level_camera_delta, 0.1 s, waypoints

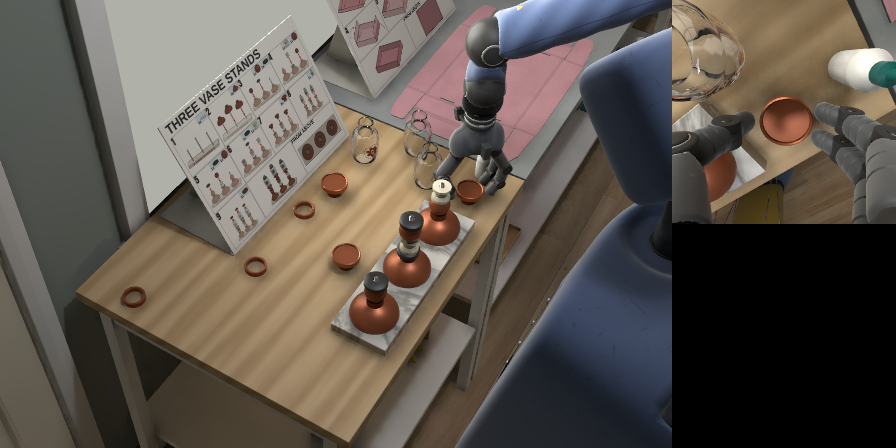R 284 1358 1330, 1 100 0, 95 -1 32, 60, tips 0 -42 176, 15 40 178, -15 41 178. Base. Camera 1399, 0 74 67, 100 -1 0

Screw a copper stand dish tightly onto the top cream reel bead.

R500503501500501500501t500501500i500501500m500500500 B500500500
